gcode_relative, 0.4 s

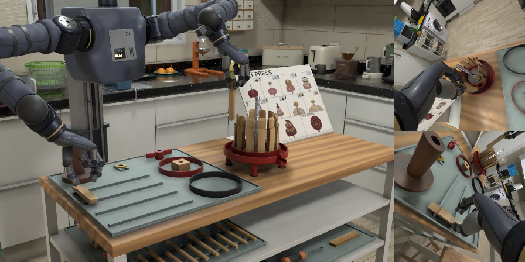R 447 -481 66, 25 -8 -97, 31 95 0, 30, tips 14 25 124, 23 69 125, 7 69 125, -10 41 66, -21 40 59. L 588 18 259, -10 2 -100, -97 -21 9, 3, tips 15 -38 125, 22 -56 123, 4 -56 121, -10 -40 66, -21 -39 59. Base. Camera 1328 -1183 499, -57 78 -27, 81 59 0

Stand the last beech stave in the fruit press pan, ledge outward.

T1 G91 G1 X0.0 Y0.0 Z0.0 A0.0 B0.0 C0.0 S29.9
T2 G91 G1 X17.0 Y4.5 Z-54.1 A0.0 B0.0 C0.0 S0.0
